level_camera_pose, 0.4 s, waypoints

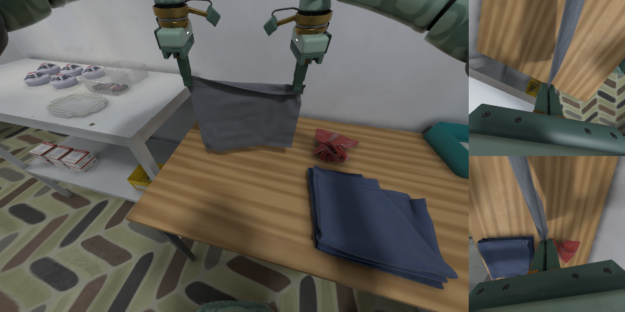R 174 182 438, 9 99 7, 2 -7 100, 3. L -129 174 447, 0 100 8, -3 8 -100, 2. Base. Head 0 47. Camera 1252, 0 73 68, 100 0 0
R543546360509599507502493600003 L468543362500600508497508400002 B500500500 E500500

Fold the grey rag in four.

L468544362500600508497508400000 E500499
